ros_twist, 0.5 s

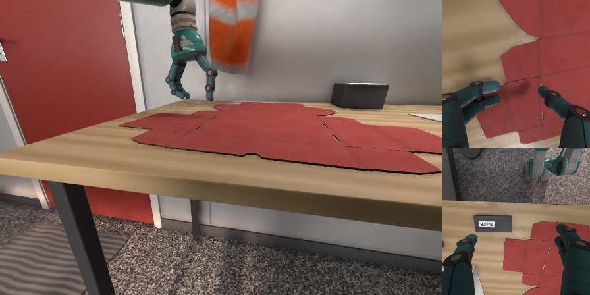R 360 -253 130, 0 0 -100, 0 100 0, 126, tips 0 -75 146, 12 74 147, -12 74 147. L 665 139 48, -9 -13 -99, -37 -92 15, 60, tips 0 45 145, 12 -32 133, -12 -32 133. Base. Camera 178 11 95, 93 11 -35, 12 -99 0

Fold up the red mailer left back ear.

right_twist: {linear: {x: 0.000, y: 0.000, z: 0.000}, angular: {x: 0.00, y: 0.00, z: 0.00}}
right_gripper: {position: 0.126}
right_thumb: {thumb_x: 0.000, thumb_y: 0.000, thumb_z: 0.000}
right_index: {index_x: 0.000, index_y: 0.000, index_z: 0.000}
right_middle: {middle_x: 0.000, middle_y: 0.000, middle_z: 0.000}
left_twist: {linear: {x: 0.025, y: 0.010, z: -0.053}, angular: {x: -0.02, y: 0.01, z: -0.03}}
left_gripper: {position: 0.040}
left_thumb: {thumb_x: 0.000, thumb_y: -0.024, thumb_z: -0.018}
left_index: {index_x: 0.000, index_y: 0.004, index_z: 0.000}
left_middle: {middle_x: 0.000, middle_y: 0.004, middle_z: 0.000}
cmd_vel: {linear: {x: 0.000, y: 0.000}, angular: {z: 0.000}}
